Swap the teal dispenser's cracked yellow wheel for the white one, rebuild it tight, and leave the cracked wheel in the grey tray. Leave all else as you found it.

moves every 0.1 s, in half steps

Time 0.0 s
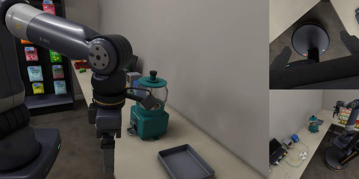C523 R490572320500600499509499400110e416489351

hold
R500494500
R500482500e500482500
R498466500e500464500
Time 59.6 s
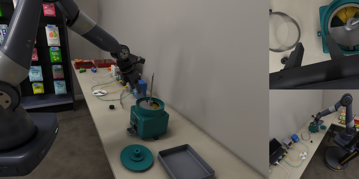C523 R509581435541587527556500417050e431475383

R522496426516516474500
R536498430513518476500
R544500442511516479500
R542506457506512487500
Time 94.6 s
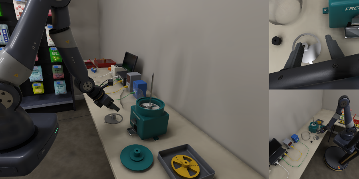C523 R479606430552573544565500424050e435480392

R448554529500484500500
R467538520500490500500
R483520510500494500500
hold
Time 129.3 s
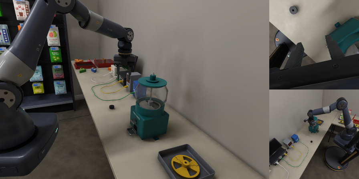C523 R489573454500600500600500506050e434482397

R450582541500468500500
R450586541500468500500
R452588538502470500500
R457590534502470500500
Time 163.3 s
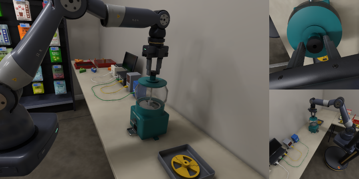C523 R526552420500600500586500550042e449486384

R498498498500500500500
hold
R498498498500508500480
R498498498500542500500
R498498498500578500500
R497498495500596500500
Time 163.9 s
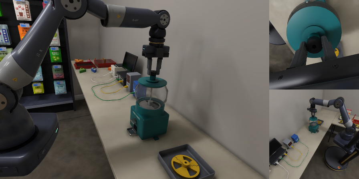C523 R526552420500600500598500522032e450486384

R497498495500596502500
R497498495500598502500
R497498495500598502500
R497498495500598502500
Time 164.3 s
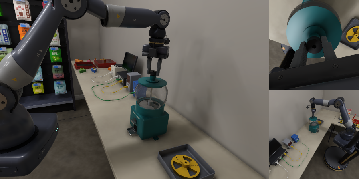C523 R526552420501600500587499451032e449486384

R496498497500598502500
R496498497500598502500
R496498497502598502500
R496498497502600502500
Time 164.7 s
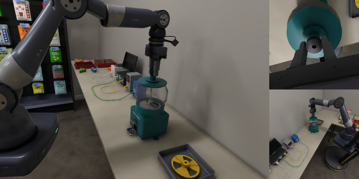C523 R526552420501600500531499405032e449486384

R496498497502594502500
R496498497502576502500
R496498497502556502500
R496498497502546502500
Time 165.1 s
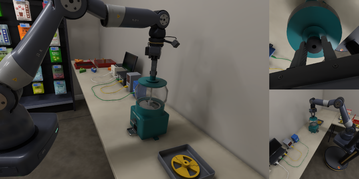C523 R526552420501600499475500403032e449486384

R496498497502546502500
R496498497502544502500
R496498497502544502500
R496498497502544502500
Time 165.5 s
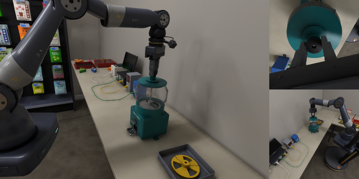C523 R526552420501600499444500417032e450486384

R496498497502544502500
R496498497502546502500
R496498497502546500500
R498498498500492500500
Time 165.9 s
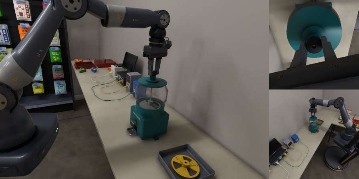C523 R526552420500600499421500439032e450486384

hold
hold
hold
hold
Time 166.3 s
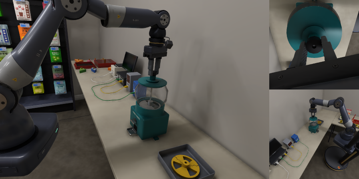C523 R526552420500600499427500431032e450487384

R498498498500496500518
hold
R496496497
hold
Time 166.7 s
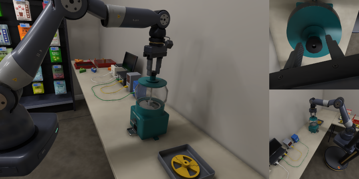C523 R526552420500600499428500430050e450487384

R498494498
R498478498
R498458498
R495444495500496500500
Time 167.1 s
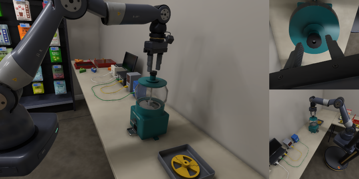C523 R526546420500600499429500430050e449486384

R491438495500488500500
R483442490500478500500
R476452487500468500500
R464462481500464500500
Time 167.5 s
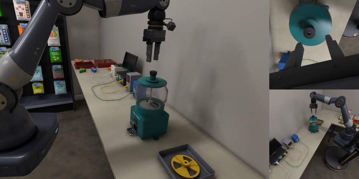C523 R523535418501600499443500418050e447484383

R455470476502462500500
R447482472502462500500
R445490472500462500500
R445498472500462500500
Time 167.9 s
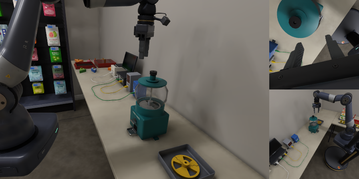C523 R512532413501600500469500405050e436476378

R445502472500462500500
R447504472500464500500
R451506475500466500500
R457506476500476502500
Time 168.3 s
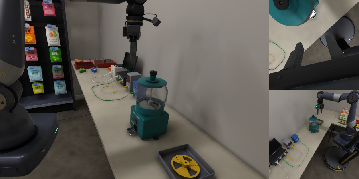C523 R501533408500600500495500400050e425470372

R465502479500488502500
R480500487500494500500
R491500495
hold
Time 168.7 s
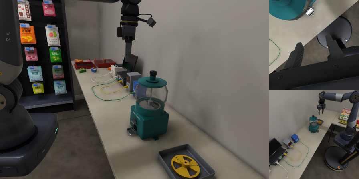C523 R497534406500600500499500400050e420469370

R500498500
hold
hold
hold
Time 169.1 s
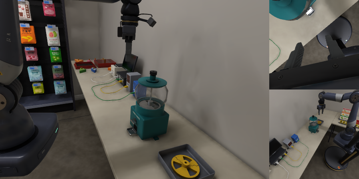C523 R497534406500600500499500400050e420469370

hold
hold
hold
hold
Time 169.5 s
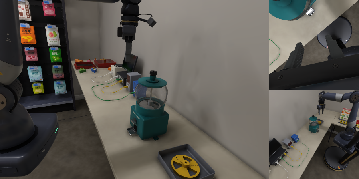C523 R497534406500600500499500400050e420469370

hold
hold
hold
hold
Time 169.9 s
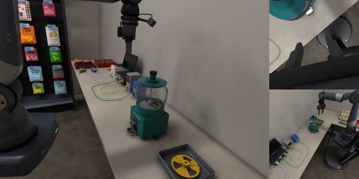C523 R497534406500600500499500400050e420469370

done
